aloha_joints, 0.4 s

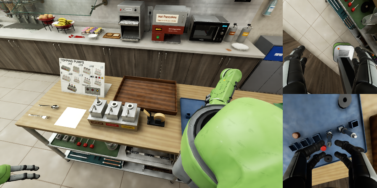R joints 72 41 22 40 134 129 37, 265 -751 146, 0 0 -100, 91 42 0, 25, tips 19 -21 147, 18 20 146, -18 20 146, -18 -20 146. L joints 17 -18 82 52 68 -157 141, 469 317 189, 0 0 -100, 0 -100 0, 126, tips 18 74 147, 18 -74 147, -18 -74 147, -18 74 147. Torso joints 832. Base. Head -35 45. Camera 99 -50 802, 58 -40 -71, -57 -82 0
[0.302, -0.308, 1.431, 0.906, 1.188, -2.746, 2.457, 1.00, 0.018, 0.074, 0.147, 0.018, -0.074, 0.147, -0.018, -0.074, 0.147, -0.018, 0.074, 0.147, 1.251, 0.717, 0.381, 0.695, 2.336, 2.251, 0.649, 0.20, 0.019, -0.021, 0.147, 0.018, 0.020, 0.146, -0.018, 0.020, 0.146, -0.018, -0.020, 0.146, 0.832, 0.000, 0.000, 0.000, -0.611, 0.785]

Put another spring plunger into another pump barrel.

[0.302, -0.308, 1.431, 0.906, 1.188, -2.746, 2.457, 1.00, 0.018, 0.074, 0.147, 0.018, -0.074, 0.147, -0.018, -0.074, 0.147, -0.018, 0.074, 0.147, 1.251, 0.713, 0.368, 0.702, 2.351, 2.229, 0.664, 0.20, 0.019, -0.021, 0.147, 0.018, 0.020, 0.146, -0.018, 0.020, 0.146, -0.018, -0.020, 0.146, 0.832, 0.000, 0.000, 0.000, -0.611, 0.785]
